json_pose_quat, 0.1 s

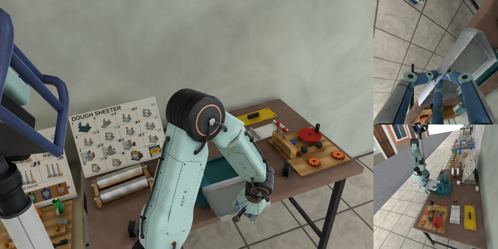R 176 -337 89, 32 1 -95, 95 0 32, 3, tips 0 -3 142, 6 11 143, -7 11 143. Base. Camera -455 -5 978, 80 -19 -57, -30 -95 -10
{"arm": {"position": [0.176, -0.337, 0.089], "rotation": [0.112, 0.696, 0.700, 0.116], "gripper": 0.003, "thumb": [0.000, -0.003, 0.142], "index": [0.006, 0.011, 0.143], "middle": [-0.007, 0.011, 0.143]}, "base": [0.000, 0.000, 0.000]}

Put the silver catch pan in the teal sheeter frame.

{"arm": {"position": [0.188, -0.338, 0.076], "rotation": [0.130, 0.690, 0.701, 0.127], "gripper": 0.011, "thumb": [0.000, 0.021, 0.124], "index": [-0.007, -0.008, 0.129], "middle": [0.006, -0.007, 0.129]}}
